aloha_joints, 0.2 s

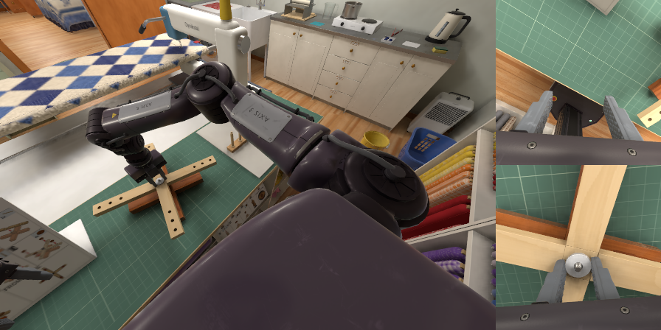R joints 95 2 -115 58 -71 17 141, 578 -27 107, 0 0 -100, 10 -99 0, 31. L joints 141 61 -129 128 -82 22 1, 379 265 265, 0 0 -100, 50 -86 0, 62. Torso joints 776. Base. Head -44 54. Camera 109 -48 657, 42 -41 -81, -69 -72 0
[2.457, 1.056, -2.243, 2.233, -1.432, 0.388, 0.020, 0.57, 1.651, 0.040, -2.007, 1.005, -1.238, 0.297, 2.468, 0.28, 0.776, 0.000, 0.000, 0.000, -0.764, 0.943]

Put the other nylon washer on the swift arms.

[2.457, 1.055, -2.243, 2.232, -1.432, 0.388, 0.020, 0.57, 1.650, 0.040, -2.008, 1.003, -1.237, 0.298, 2.467, 0.49, 0.776, 0.000, 0.000, 0.000, -0.763, 0.943]
